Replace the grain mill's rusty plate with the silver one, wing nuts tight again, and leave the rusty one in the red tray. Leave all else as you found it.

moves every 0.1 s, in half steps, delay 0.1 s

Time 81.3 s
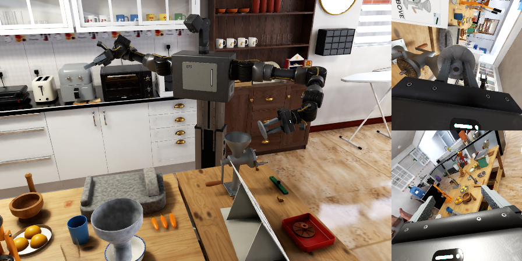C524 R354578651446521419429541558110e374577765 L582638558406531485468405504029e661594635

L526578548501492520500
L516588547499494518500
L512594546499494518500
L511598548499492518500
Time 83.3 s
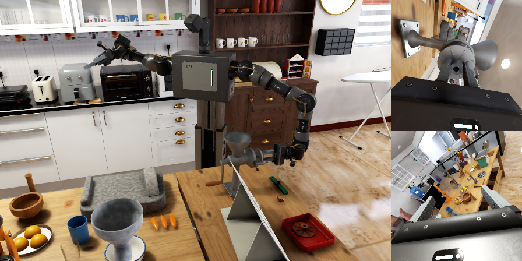C524 R354578651446521419429541558110e374577765 L584686582404500473500400500029e649626623

L493496499e505502507
L490496499499500501500
L489498498
L487496496
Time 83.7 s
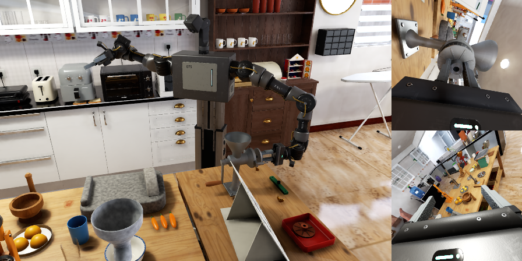C524 R354578651446521419429541558110e374577765 L583686581404499474501400500029e650626623

L487498496
L489498498
L490498499
L490496499
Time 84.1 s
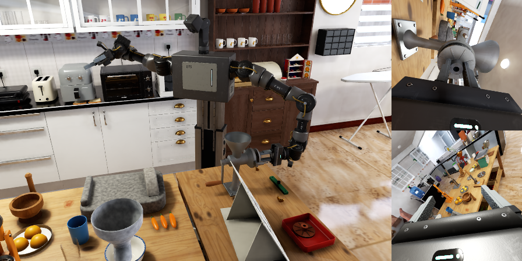C524 R354578651446521419429541558110e374577765 L580686580404499473501400500029e649626623

L489496498
L489498498
L489498498
L489498498
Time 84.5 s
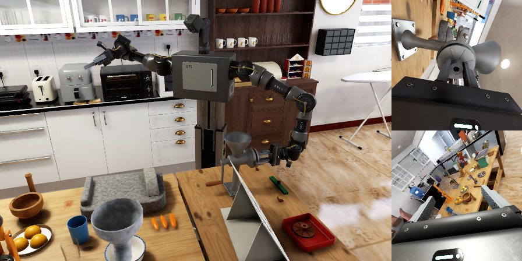C524 R354578651446521419429541558110e374577765 L578686580404499473500400500029e649626622

L489496498
L490498499
hold
hold
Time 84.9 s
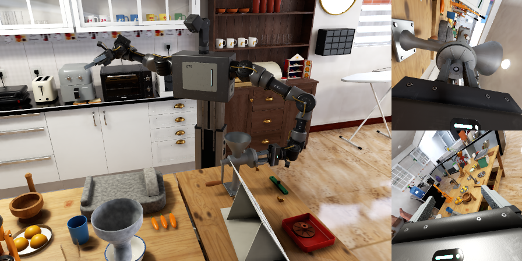C524 R354578651446521419429541558110e374577765 L576686580404500473500400500029e649626621

L496496499
hold
L499498501
hold
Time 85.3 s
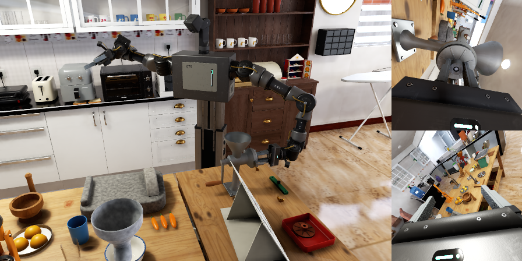C524 R354578651446521419429541558110e374577765 L576686580404500473500400500029e649626621

hold
L497498500500500500500
L500498500
hold
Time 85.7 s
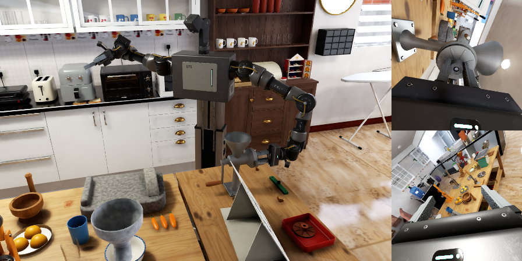C524 R354578651446521419429541558110e374577765 L576686580404500473500400500029e649626621

hold
hold
L499498501499500501517
hold
L499498501500500500500
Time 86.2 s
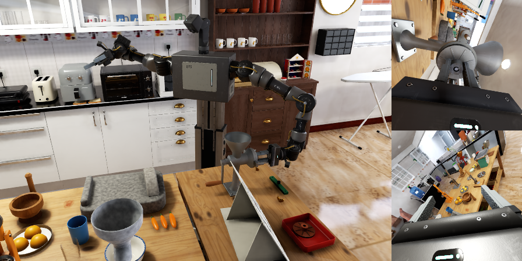C524 R354578651446521419429541558110e374577765 L576686580404500473500400500029e649626621

hold
hold
L519500503
L546500512
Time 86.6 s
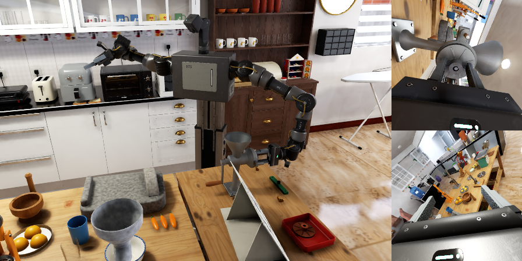C524 R354578651446521419429541558110e374577765 L576686580404500473500400500046e649626621

L559504516500498494500
L552510512498496485500
L536516503499492475500
L525522499498490466500
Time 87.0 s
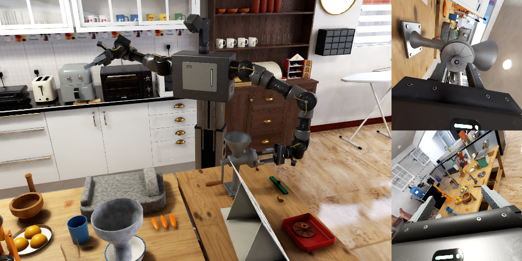C524 R354578651446521419429541558110e374577765 L587687582404506471493400501046e653620625

L518524498500488462500
L518524498500488462500
L521524498501488460500
L523524499501490460500
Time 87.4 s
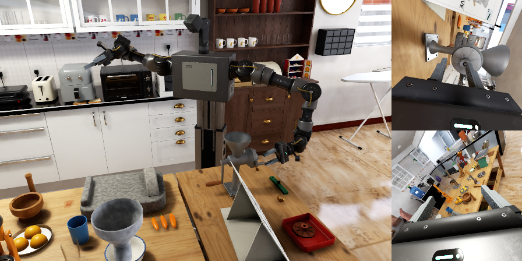C524 R354578651446521419429541558110e374577765 L590691581410527464471404501046e656611627

L523524499499490459500
L521524498498490460500
L520522496498488460500
L521522498501488460500
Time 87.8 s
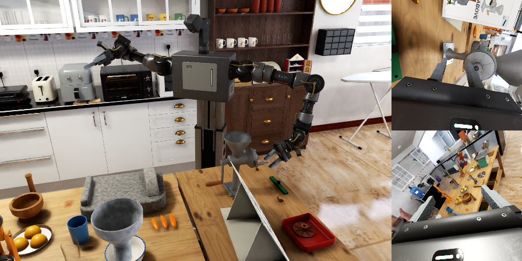C524 R354578651446521419429541558110e374577765 L595697581426551457444417498046e660601632

L524522497501488460500
L524522497500488462500
L524520497500488462500
L524520497500488462500
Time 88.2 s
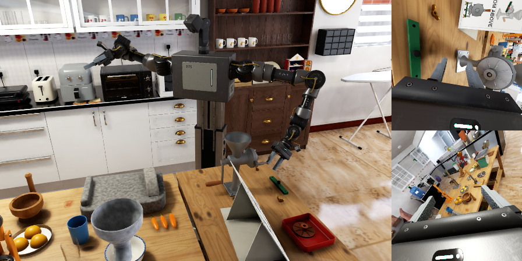C524 R354578651446521419429541558110e374577765 L599701580444567452426433493046e661599634

L525518496498488460500
L524520497498488460500
L524518497498488460500
L524518497500488462500
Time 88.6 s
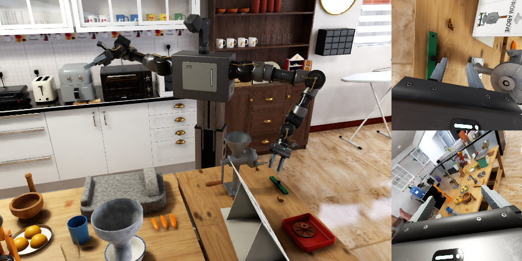C524 R354578651446521419429541558110e374577765 L604705580468579447411455487046e661599633

L524518497500488462500
L525518499500488462500
L524518500500488462500
L523520499500490465500
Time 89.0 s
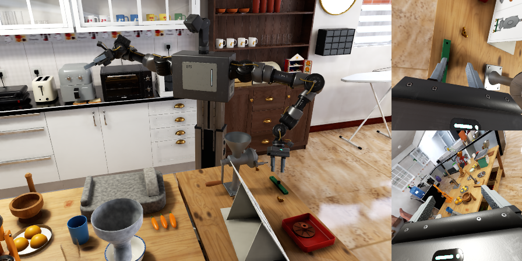C524 R354578651446521419429541558110e374577765 L610709579498583445404483479046e658605628

L517532499500492473500e475534462
L511550499499494483500
L504546498
L501526501
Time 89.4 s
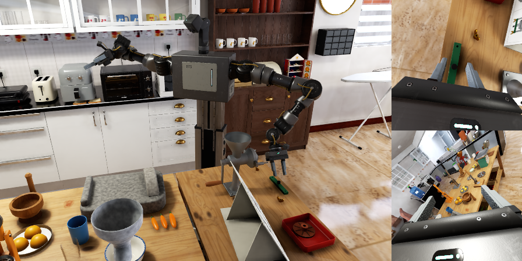C524 R354578651446521419429541558110e374577765 L613715579513582444403498474046e654611622

hold
L500500503
hold
hold
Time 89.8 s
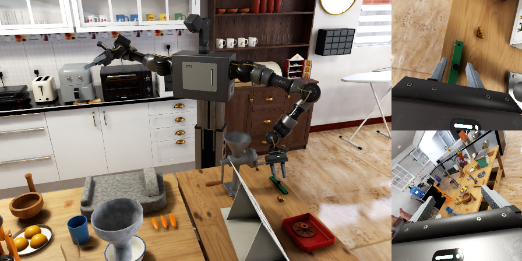C524 R354578651446521419429541558110e374577765 L613718579514582444403499474046e653613621

hold
hold
hold
hold
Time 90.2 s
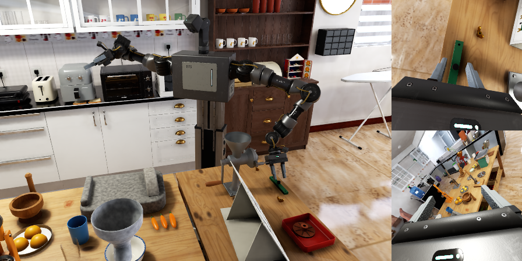C524 R354578651446521419429541558110e374577765 L613718579514582444403499474046e653613621

L499516499501500499500
L499534499
L497542497
L501536499
L500532500
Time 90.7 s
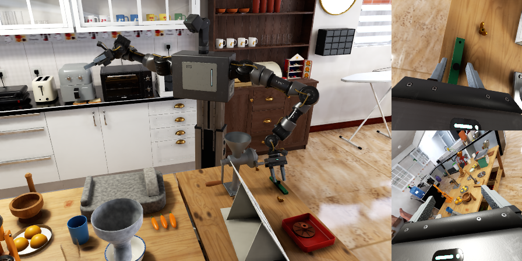C524 R354578651446521419429541558110e374577765 L612724579515582445403500474046e650617619

L500526503
L499516501
hold
hold
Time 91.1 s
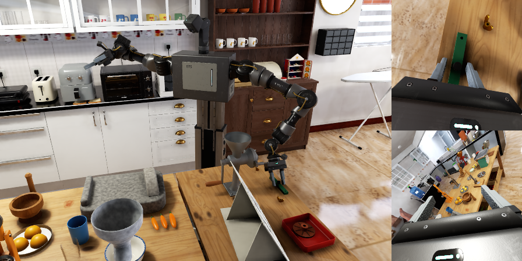C524 R354578651446521419429541558110e374577765 L612729579515582445403500474046e648621618

L500500500500500500460
L500500500500500500460
L500500500500500500460
L500500500500500500460
L500500500500500500471
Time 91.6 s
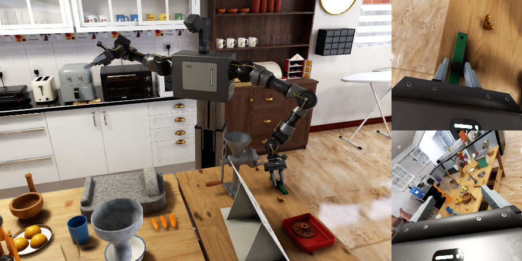C524 R354578651446521419429541558110e374577765 L612729579515582445403500474029e648621618

hold
hold
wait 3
L500472500
L499448499500500503500
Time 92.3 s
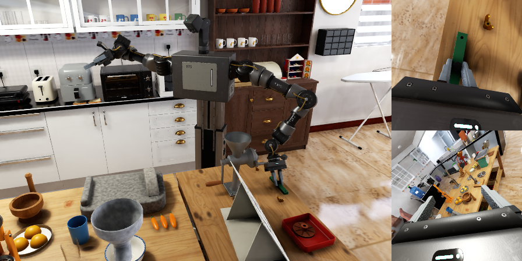C524 R354578651446521419429541558110e374577765 L612729579515582445403500474023e648621618

L494442500496500513500
L489454503493500523500
L487464505490500529500
L485468502489500536500
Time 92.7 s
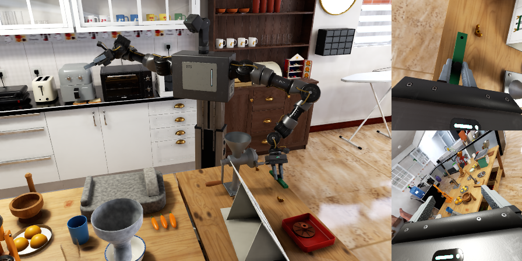C524 R354578651446521419429541558110e374577765 L611718579504581442404486474023e654612623

L483472504488500537500
L485472505488500537500
L485472505488500537500
L486470504489500539500
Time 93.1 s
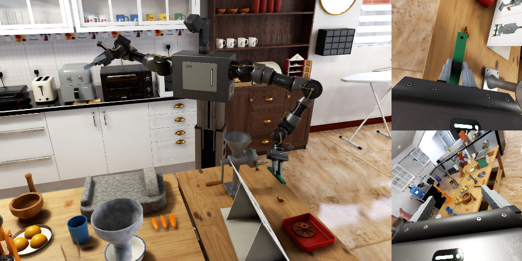C524 R354578651446521419429541558110e374577765 L607712580483575436412460476023e657609628

L485470505489500539500
L485472505489500536500
L485470505488500537500
L485470505489500539500
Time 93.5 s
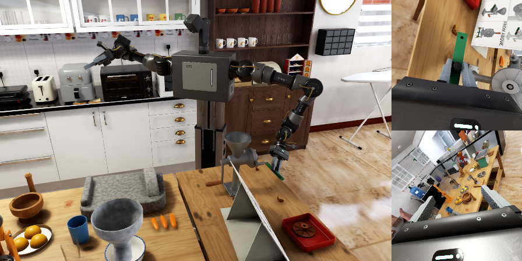C524 R354578651446521419429541558110e374577765 L604706581465563431426436480023e659608631

L486470504489500539500
L486470504488500537500
L487468505489500536500
L486468506489500536500
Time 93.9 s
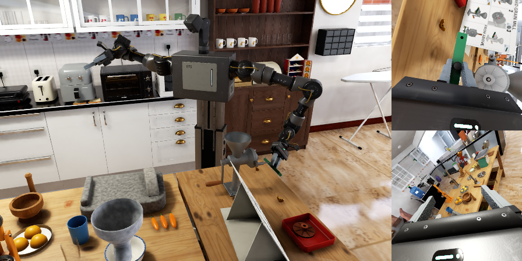C524 R354578651446521419429541558110e374577765 L602700582450547427445418485023e658611631

L486468506489500539500
L487468505489500539500
L487468505489500539500
L487468505488498537500
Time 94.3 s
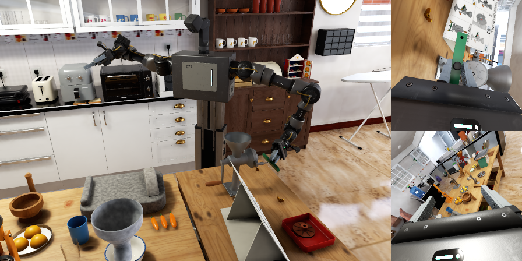C524 R354578651446521419429541558110e374577765 L599695583441529425466407491023e657615631

L489468506488498537500e489546509
L489466506489500536500e492544517
L483472504490500532500e494538522
L474478498491500524500e494532519
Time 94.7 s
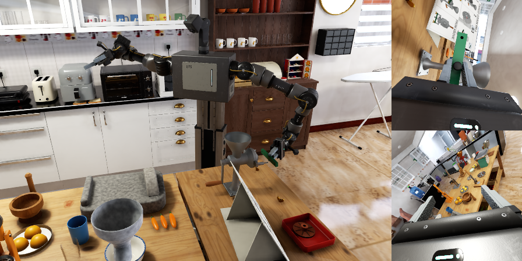C524 R354578651446521419429541558110e374577765 L597688584436508423491400498023e655624632

L466486493495500514500e495524514
L461494489497500506500e498514509
L470496492
hold
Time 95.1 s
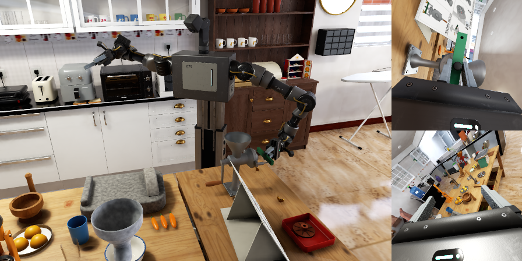C524 R354578651446521419429541558110e374577765 L590686583436500423500400501023e654629635

hold
hold
hold
hold
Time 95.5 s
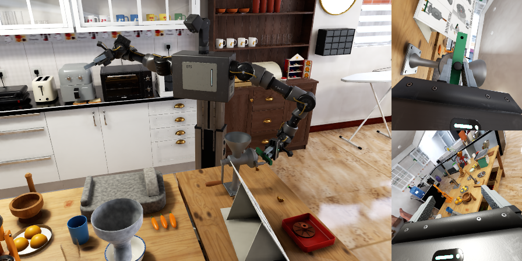C524 R354578651446521419429541558110e374577765 L590686583436500423500400500023e654629635

L500500500501500501500
L497500500
L493500499e502504507
L489498498e502506510
L489498498e500504508
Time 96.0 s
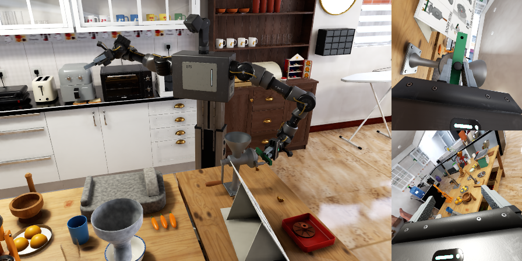C524 R354578651446521419429541558110e374577765 L589686582436500423500400500023e654629636

L489498498e499504504
L489500498e499504504
L489500498e500506506
L490498496e500504506
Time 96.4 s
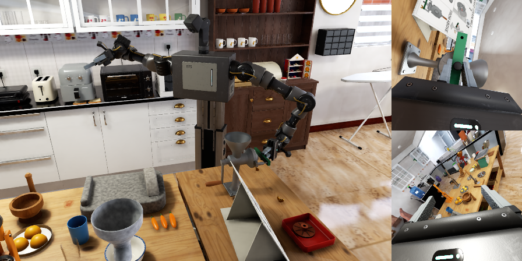C524 R354578651446521419429541558110e374577765 L587686582436500423500400500023e654630637

L490500496e500504506
L490500496e499506504
L489500498e499506504
L489498498
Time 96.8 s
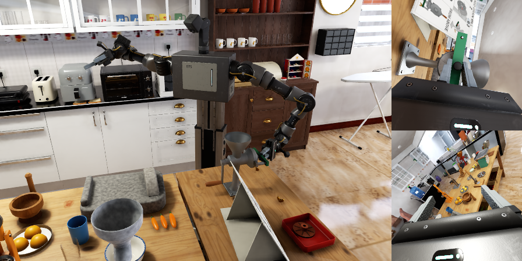C524 R354578651446521419429541558110e374577765 L584686581436500423500400500023e654631638

L489498498
L489500498
L491500498
hold
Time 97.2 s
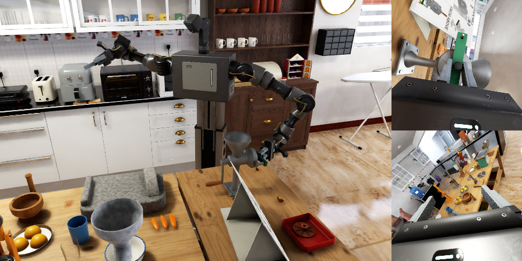C524 R354578651446521419429541558110e374577765 L582686581436500423500400500023e654631638

hold
hold
L499498499
hold
hold
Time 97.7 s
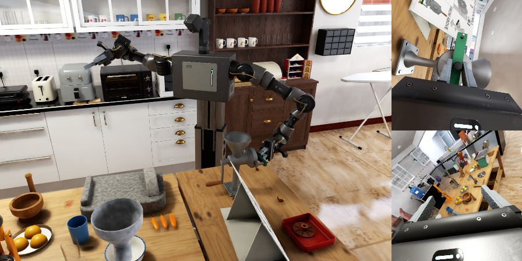C524 R354578651446521419429541558110e374577765 L582686581436500423500400500023e654631638

hold
L500500500
hold
hold
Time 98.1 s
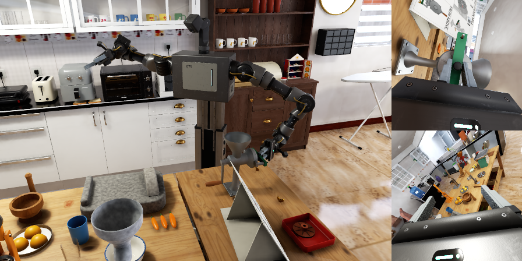C524 R354578651446521419429541558110e374577765 L582686581436500423500400500023e654632638

hold
L500498500500500500521
L500500500
hold
hold
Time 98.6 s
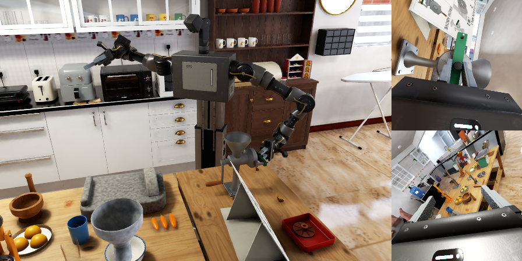C524 R354578651446521419429541558110e374577765 L582686581436500423500400500028e654631638

hold
L516500506
L541500518
L559504516506500497500
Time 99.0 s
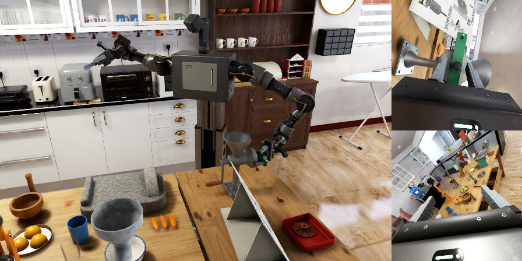C524 R354578651446521419429541558110e374577765 L583686581436500423500400500044e654631638

L563508505512500489500e522454509
L559514489520500483500
L556518477526500480500
L554520468529500477500
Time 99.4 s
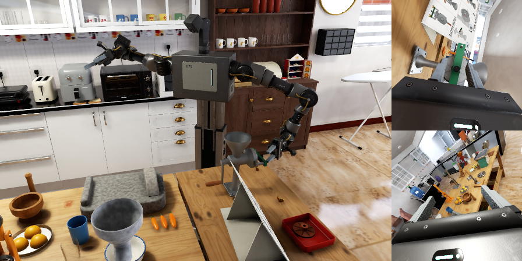C524 R354578651446521419429541558110e374577765 L596688582437513424492401490044e659619639

L554522468531500474500
L552522469531500474500
L554520470530500476500
L555520469530500476500
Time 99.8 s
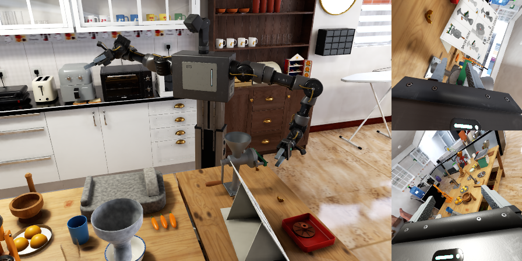C524 R354578651446521419429541558110e374577765 L607693575441538429476408470044e661605635

L555520469531500474500
L548522471531500474500
L540520471530500476500
L530520470530500476500
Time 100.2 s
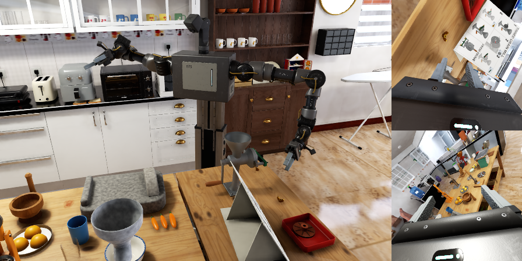C524 R354578651446521419429541558110e374577765 L617697568449561439461421452044e661595634

L521522471531500474497
L511524470531500474500
L500524470531500474500
L487524469531500474500
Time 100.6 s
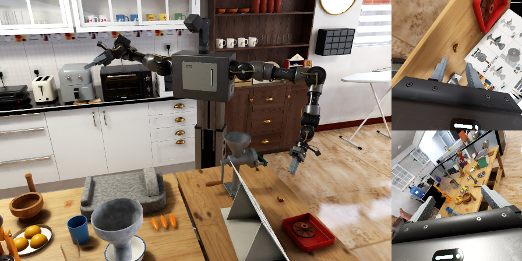C524 R354578651446521419429541558110e374577765 L621701562462580454449440438041e660598631

L479524470531500474496
L469526469531500474500
L466526469531500474500
L462526468531500474500
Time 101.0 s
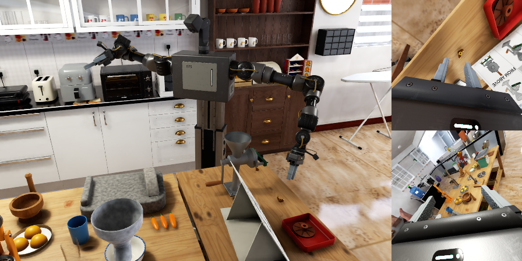C524 R354578651446521419429541558110e374577765 L617706557475592470442460429037e656609626

L462526468531500474497
L463526469530500476500
L463528472529500477500
L472538480522500482500e416522423
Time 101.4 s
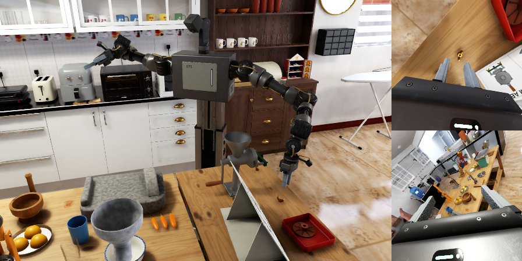C524 R354578651446521419429541558110e374577765 L609711549493599492437489423034e636626605

L484552488512500489500
L496546496505500494500
L499526501
L501506501
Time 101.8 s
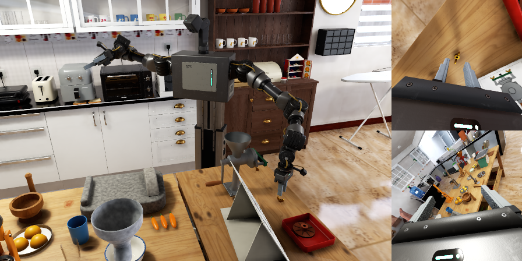C524 R354579651446521419429541558110e374577765 L606719547499600500437500422034e628628599

hold
hold
L499518499
L497534497
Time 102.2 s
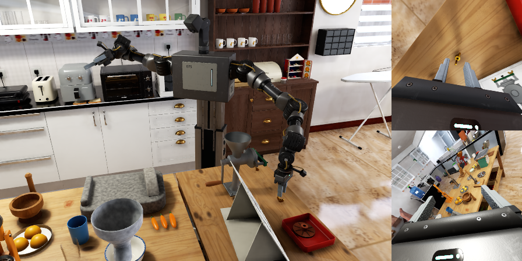C524 R354578651446521419429541558110e374577765 L606720547500600500437500422034e627629599

L497540500
L500534500
L500532500499500499500
L500528500
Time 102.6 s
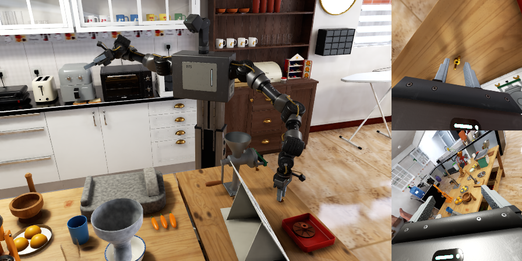C524 R354578651446521419429541558110e374577765 L606728547500600500437500422034e624633598

L500516500
hold
hold
L500500500500500500466
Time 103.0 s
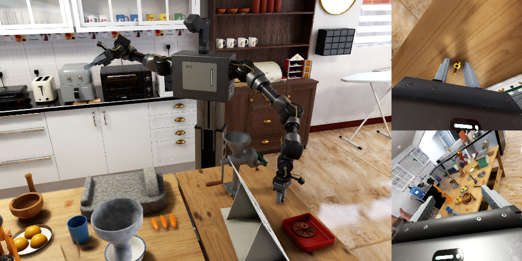C524 R354578651446521419429541558110e374577765 L606730547500600500437500422034e623634598

hold
hold
hold
hold
